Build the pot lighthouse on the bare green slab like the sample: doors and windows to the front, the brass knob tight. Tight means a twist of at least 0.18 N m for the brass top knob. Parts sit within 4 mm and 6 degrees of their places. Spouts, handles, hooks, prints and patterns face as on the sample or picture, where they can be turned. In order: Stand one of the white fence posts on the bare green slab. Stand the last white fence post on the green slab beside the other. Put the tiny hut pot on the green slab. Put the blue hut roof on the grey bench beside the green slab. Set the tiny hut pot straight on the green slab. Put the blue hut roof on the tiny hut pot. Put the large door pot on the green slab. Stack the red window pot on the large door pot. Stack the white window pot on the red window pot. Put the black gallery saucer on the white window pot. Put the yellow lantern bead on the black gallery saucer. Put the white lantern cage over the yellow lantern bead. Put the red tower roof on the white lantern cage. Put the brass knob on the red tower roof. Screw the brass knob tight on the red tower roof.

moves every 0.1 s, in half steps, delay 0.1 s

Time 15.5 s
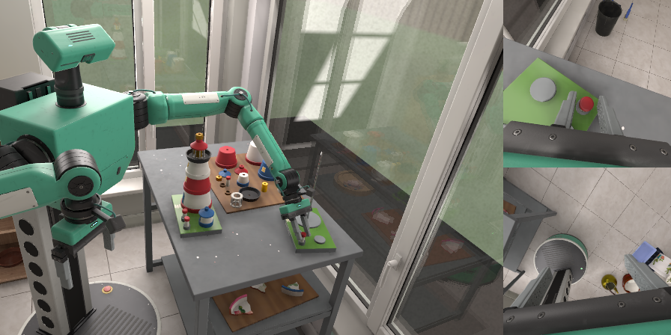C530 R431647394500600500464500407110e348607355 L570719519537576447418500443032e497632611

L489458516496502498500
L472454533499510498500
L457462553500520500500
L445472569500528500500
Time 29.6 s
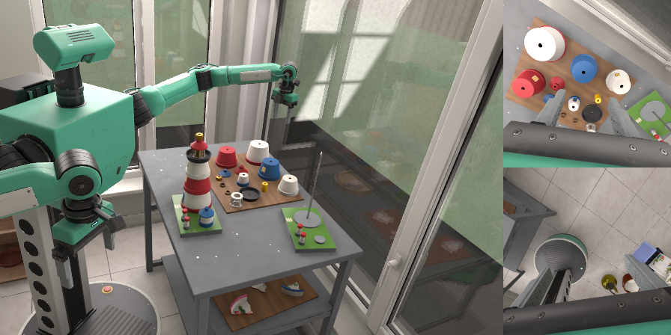C530 R431647394500600500464500407110e348607355 L548661644501600501565500424064e456626654

L484520489502538496500
L484522489502538496500
L484522489502538496500
L484520489501538494500
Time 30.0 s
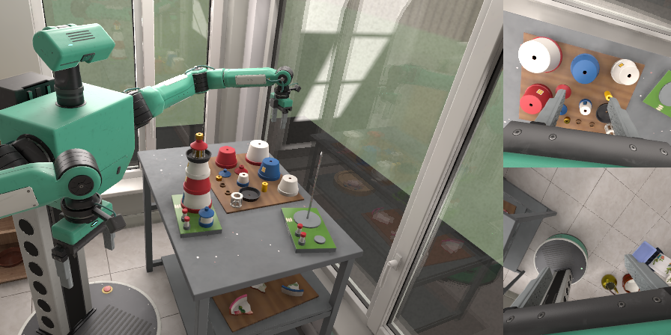C530 R431647394500600500464500407110e348607355 L545666642505600502541500409064e452630657

L484520489501538494500
L484522489502538496500
L483522488500538497500
L485522486499538496500
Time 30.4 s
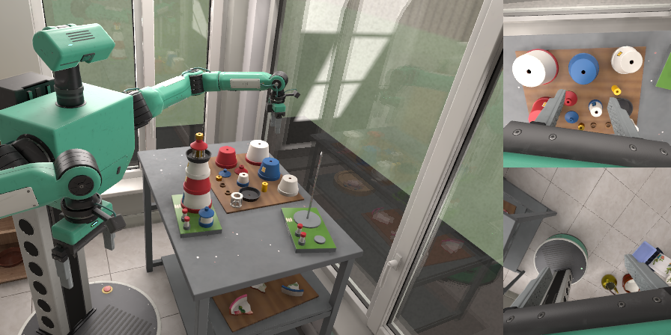C530 R431647394500600500464500407110e348607355 L542671640508600502514501401064e448633659

L483522488499538496500
L484522489499538496500
L483520488499538496500
L483520488499538496500
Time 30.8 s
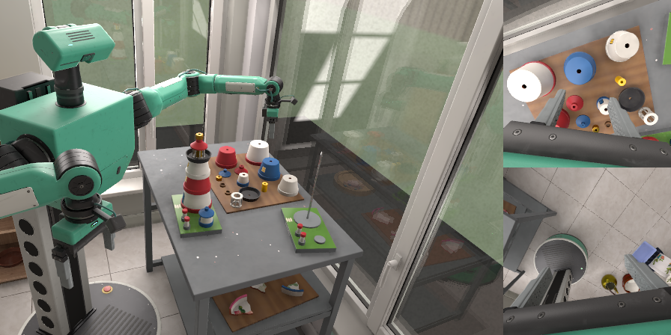C530 R431647394500600500464500407110e348607355 L540676637511599498486500401064e443635660

L483520488499540496500e484516505
L483522488499538496500e482518503
L483522488498538497500e485518504
L485520486496538495500e484512505
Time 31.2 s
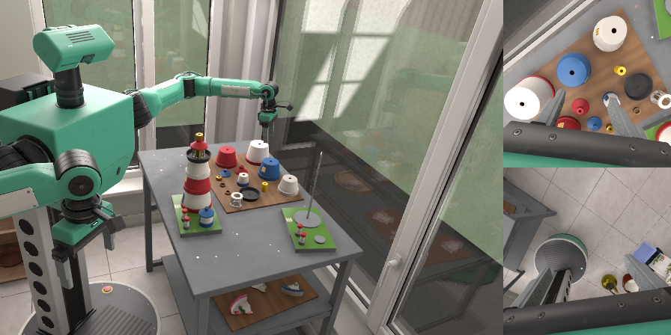C530 R431646394500600500464500407110e348607355 L537681634513599495458501409064e439639662

L483522488496538495500
L483520488498538497500
L483520488498538497500
L483522488498538497500
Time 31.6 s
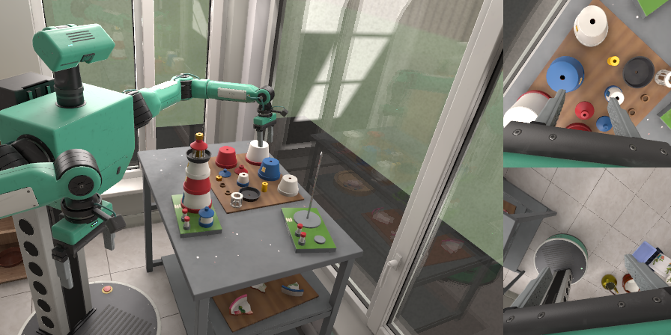C530 R431647394500600500464500407110e348608355 L534686632514598489434501425064e436641663

L482522486496538498500
L482522486496538498500
L483522488496538498500
L483522488495538496500
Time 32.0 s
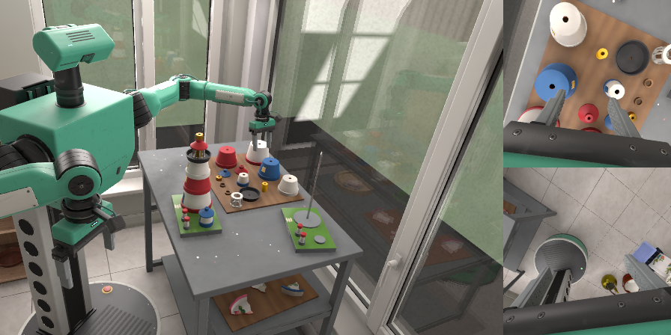C530 R431647394500600500464500407110e348608355 L530692629511598483415500447064e434642663

L480522487496538498500
L480520487496538498500e497508500
L480520487496538498500
L482520489494538499500
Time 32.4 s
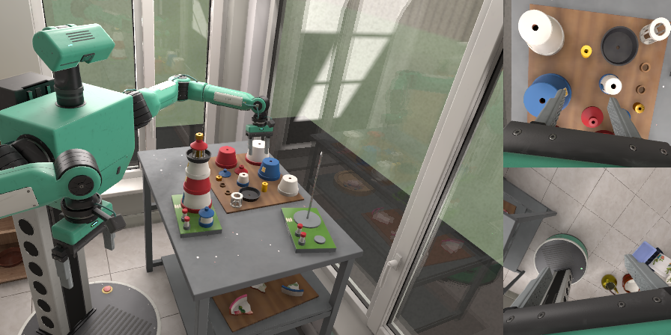C530 R431647394500600500464500407110e348607355 L527697627507597477404501473064e433643663

L480522487496538501500
L482522486494538499500
L480522487496538498500
L480522490496538501500
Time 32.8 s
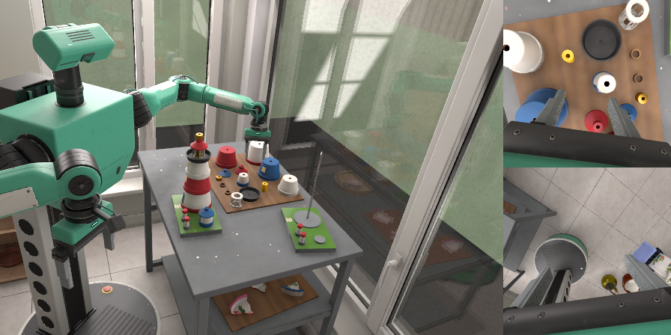C530 R431647394500600500464500407110e348607355 L523702624500596473400501501064e433642663

L482520489496540501500
L482520489496538501500
L480522490496538501500
L480522490497538502500
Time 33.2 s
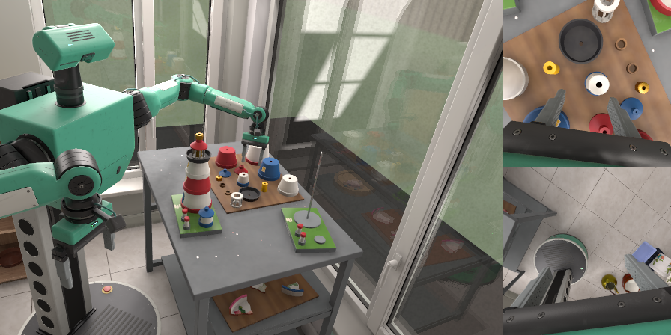C530 R431647394500600500464500407110e348607355 L520707622492595471404500529064e436640663

L480520490497538502500
L480520490496536501500
L483518490496534501500
L485514494498528501500
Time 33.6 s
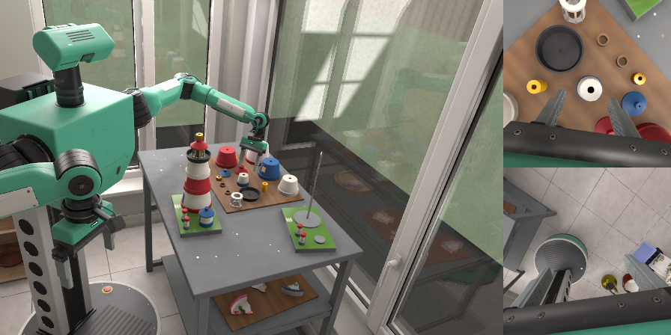C530 R431647394500600500464500407110e348607355 L516712619483594472416501554064e439638662

L489510496498520501500
L492504496
L496500498500502500500
hold
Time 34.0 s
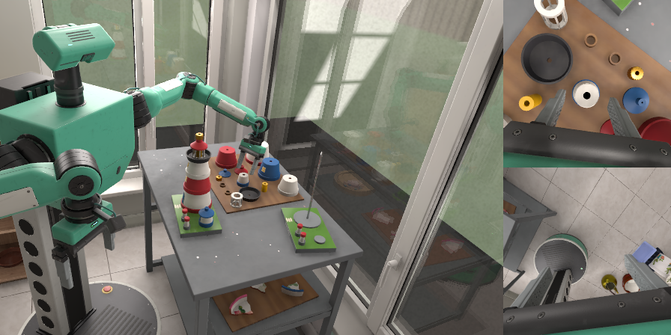C530 R431647394500600500464500407110e348607355 L514714619478594474423500564064e441638661

hold
L496512495
L495526494
L494534492
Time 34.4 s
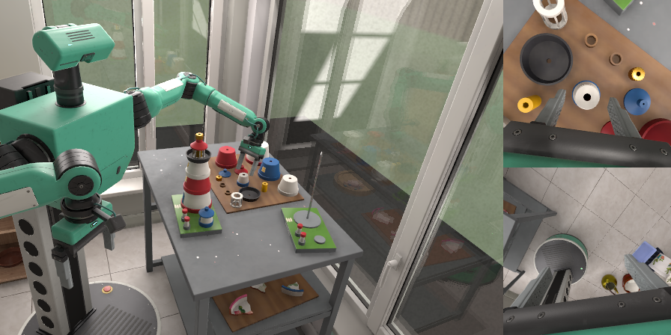C530 R431647394500600500464500407110e348607355 L514717618478594474423500564064e442637661

L494532492
L494526495
L496518498
L496508498
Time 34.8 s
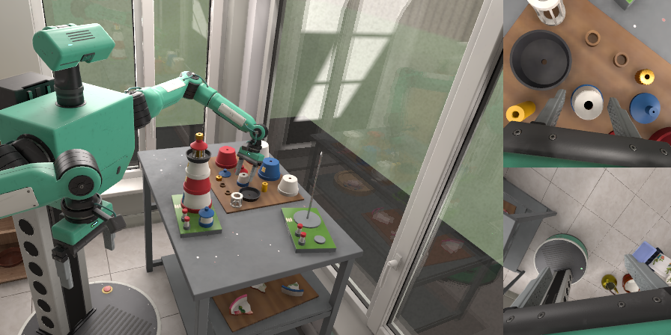C530 R431647394500600500464500407110e348607355 L513723617478594474423500564064e444636660

hold
hold
L498498501500500500476
hold
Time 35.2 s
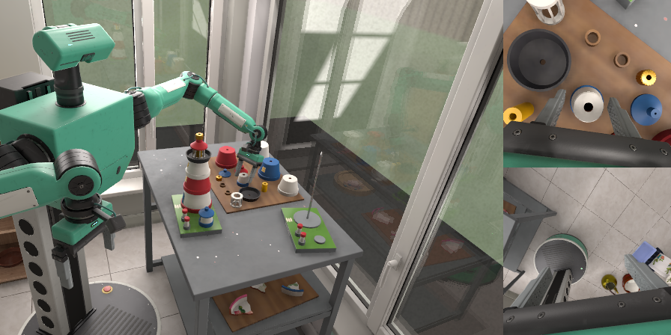C530 R431647394500600500464500407110e348607355 L513724617478594474423500564063e444636660

hold
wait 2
L499498498500500500493
L499498498500500500504
hold
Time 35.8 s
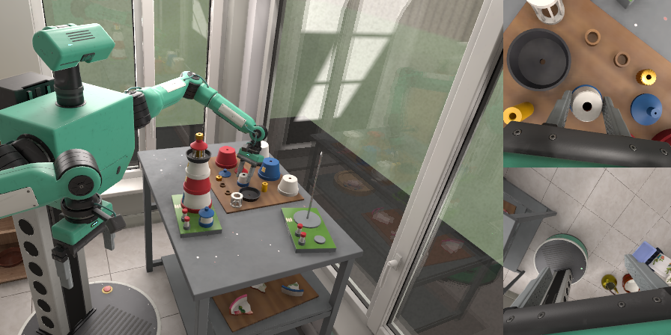C530 R431647394500600500464500407110e348607355 L513724617478594474423500564046e444636660

hold
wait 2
L499474498
L501448494500498500500
L511436474500490500500
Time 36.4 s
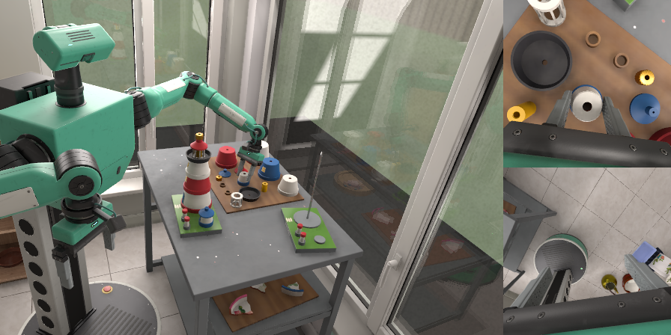C530 R431647394500600500464500407110e348607355 L514719616478594474423500564046e442637661

L524438449500480500500
L537442427500472500500
L545446413500466500500
L547448409500464500500
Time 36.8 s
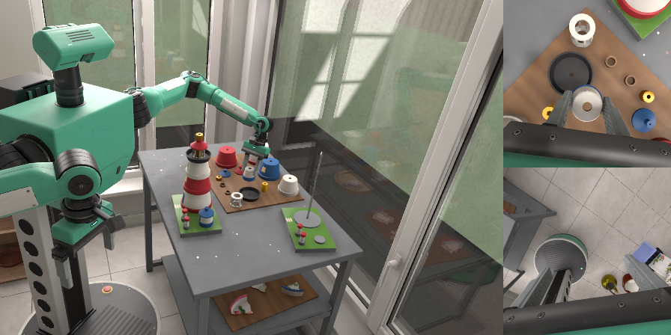C530 R431647394500600500463500407110e348607355 L521707602484594470412500548046e448634658

L547448409500464500500
L547448409500464500500
L547448409499464498500
L548448411499462498500
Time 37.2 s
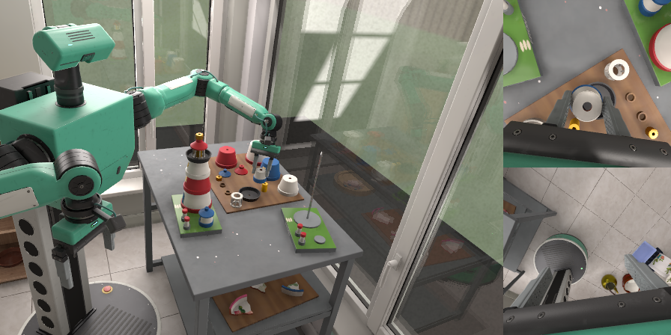C530 R431647394500600500464500407110e348607355 L532696583492594467403500523046e459629652

L547448412500462500500
L548448411500464500500
L548448411499464498500
L547448412499464498500
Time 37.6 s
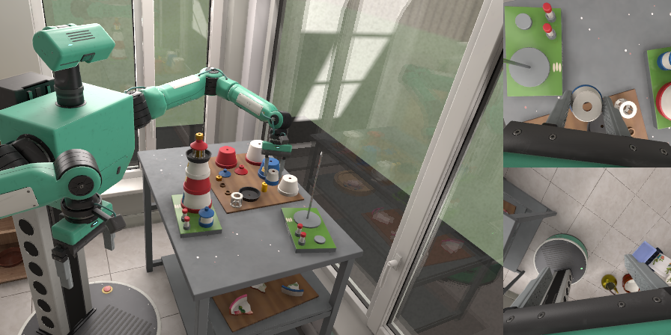C530 R431647394500600500464500407110e348607355 L542685564501594466400500496046e471623643

L547448412500462500500
L548452414500462500500
L549456418499462498500
L545466426499462498500
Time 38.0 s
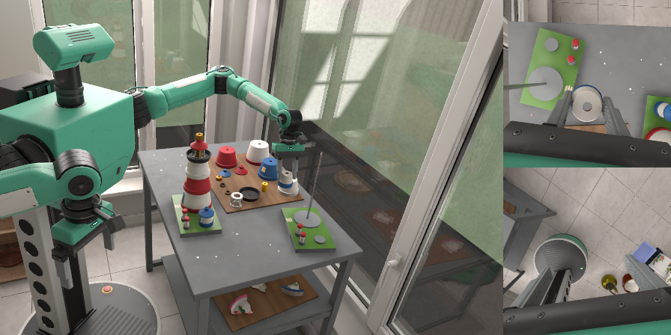C530 R431647394500600500464500407110e348607355 L553675545511594467405500468046e483617631

L542476436500460500500
L541486444500460500500
L539496453500462500500e534478439
L537508462502462499500
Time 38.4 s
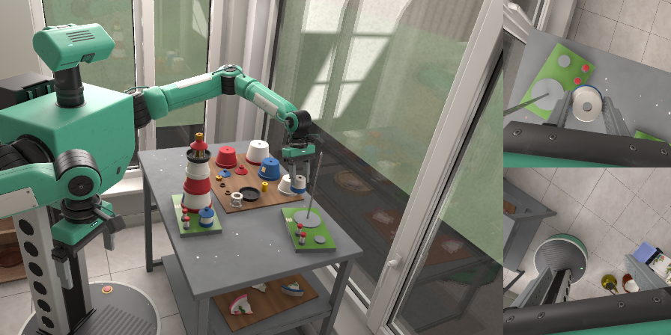C530 R431647394500600500464500407110e348608355 L562673532519594472418499443046e491612618

L534516469500462497500
L532526479499460498500
L529536488500460500500
L526544495500462500500
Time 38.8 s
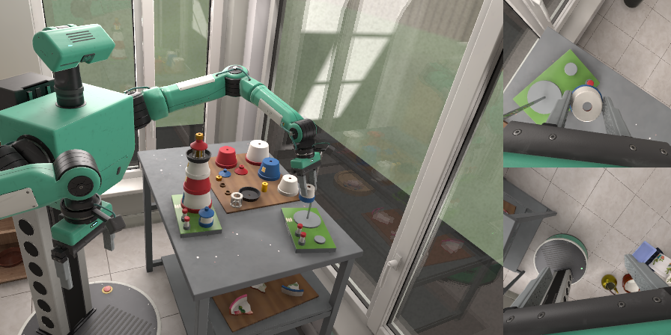C530 R431647394500600500464500407110e348608355 L570678527526594478438499421046e495611609

L526548498500462500500
L526552501500462500500
L526552501500462500500e519510458
L524552502502462499500
